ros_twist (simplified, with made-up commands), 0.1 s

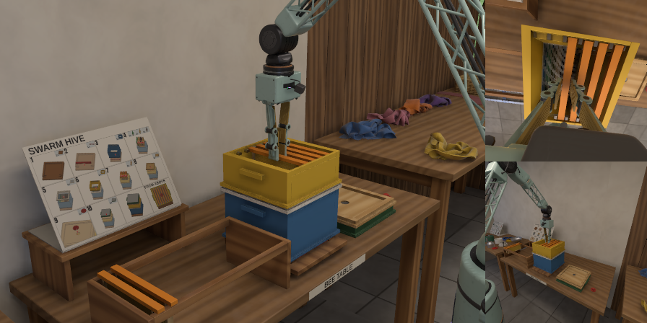R 736 13 332, 0 0 -100, 0 -100 0, 25. Base. Camera -290 1264 874, 64 -69 -34, -73 -68 -1

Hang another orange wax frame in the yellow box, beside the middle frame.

twist: {linear: {x: -0.008, y: 0.093, z: 0.085}, angular: {x: 0.00, y: 0.00, z: 0.00}}
gripper: {position: 0.025}
cmd_vel: {linear: {x: 0.000, y: 0.000}, angular: {z: 0.00}}
